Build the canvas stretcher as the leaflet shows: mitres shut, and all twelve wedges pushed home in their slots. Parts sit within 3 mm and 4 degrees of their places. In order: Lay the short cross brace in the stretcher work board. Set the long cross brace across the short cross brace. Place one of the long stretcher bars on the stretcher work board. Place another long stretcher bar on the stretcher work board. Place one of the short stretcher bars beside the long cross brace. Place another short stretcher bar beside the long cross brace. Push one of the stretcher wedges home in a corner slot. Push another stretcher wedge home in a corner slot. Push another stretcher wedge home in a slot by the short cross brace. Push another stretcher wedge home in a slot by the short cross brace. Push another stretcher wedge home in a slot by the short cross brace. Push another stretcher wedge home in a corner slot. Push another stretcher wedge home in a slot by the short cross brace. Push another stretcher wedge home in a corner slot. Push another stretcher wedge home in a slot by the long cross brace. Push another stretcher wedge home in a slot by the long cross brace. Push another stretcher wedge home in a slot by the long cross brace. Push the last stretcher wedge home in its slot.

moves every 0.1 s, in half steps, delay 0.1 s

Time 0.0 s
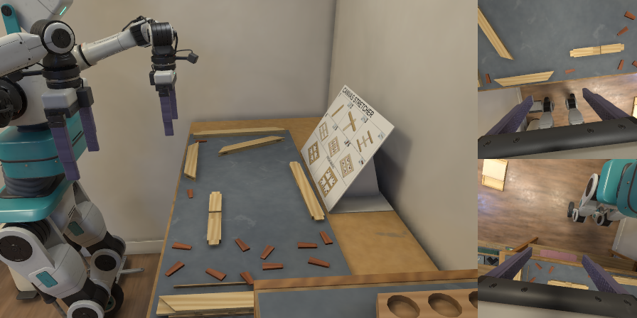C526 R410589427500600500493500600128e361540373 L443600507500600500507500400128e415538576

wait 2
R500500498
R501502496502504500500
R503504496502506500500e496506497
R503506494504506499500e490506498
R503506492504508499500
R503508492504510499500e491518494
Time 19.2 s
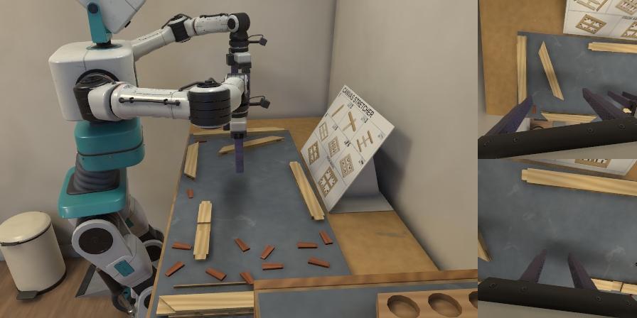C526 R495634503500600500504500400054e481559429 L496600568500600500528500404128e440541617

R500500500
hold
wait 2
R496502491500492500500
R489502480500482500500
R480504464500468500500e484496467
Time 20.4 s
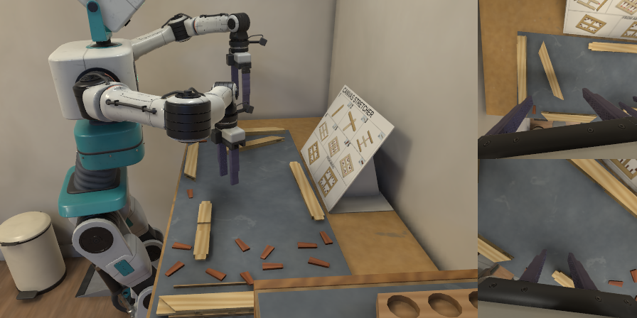C526 R486636485500600501559501419054e472559413 L496600568500600500527500404128e440541617

R460510419498426500500
R460510419498426502500
R461512424500430502500
R462512430500434500500
R470514442498446500500
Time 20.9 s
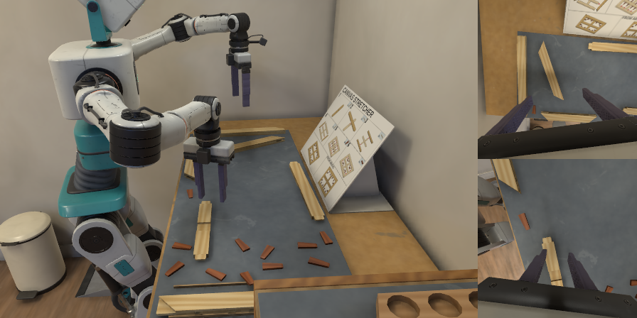C526 R474639463500600501597500475054e451562394 L496600568500600500528500404128e440541617

R478514455498460502500
R489512474500474502500
R494510489500488500500
R497506495498496500500
hold
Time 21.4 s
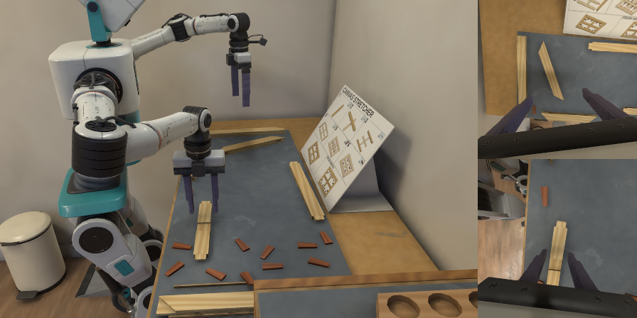C526 R470643455500600501600500503054e438563387 L496600568500600500528500404128e440541617

hold
hold
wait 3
R500504500
R500508500
R500510500
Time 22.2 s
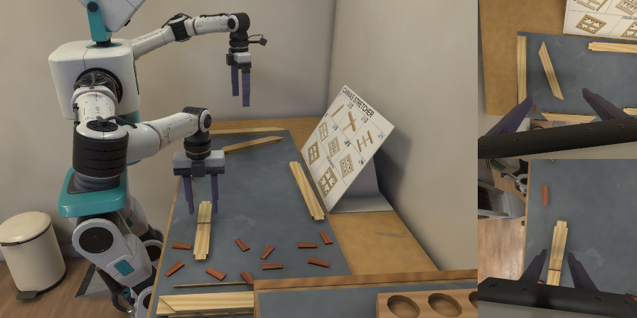C526 R470643454500600500600500503054e438563388 L496600568500600500528500404128e440541617

R500512500
R500512498
R500512500
R498510500
R500510500
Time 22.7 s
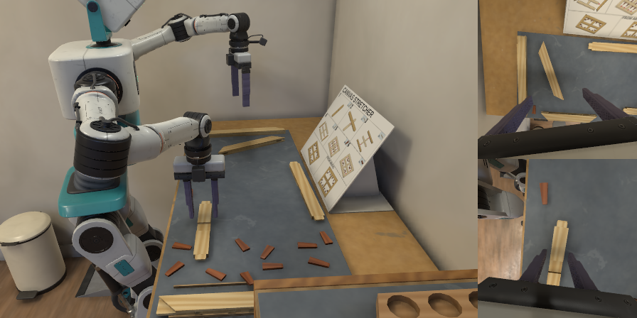C526 R470646455500600500600500503054e439563388 L496600568500600500528500404128e440541617

R500510500
R500512500
R500512500
R500510500
R500510500
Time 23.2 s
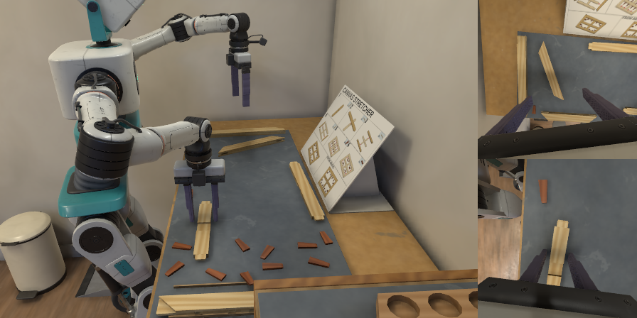C526 R470650454500600500600500503054e439564388 L496600568500600500528500404128e440541617

R500512500
R500512500
R500510500
R500500500
hold
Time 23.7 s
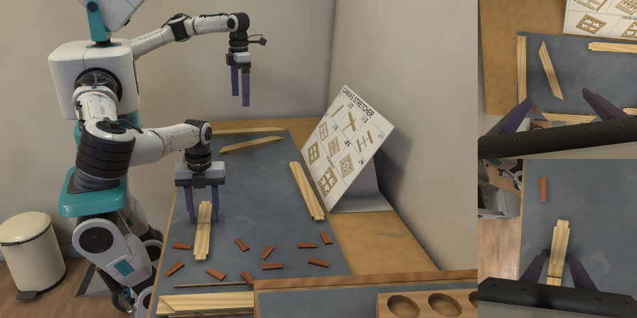C526 R470651454500600500600500503054e440564388 L496600568500600500528500404128e440541617

hold
hold
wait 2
R498500500502498500460
R498500500502498500460
R500500500500500500460
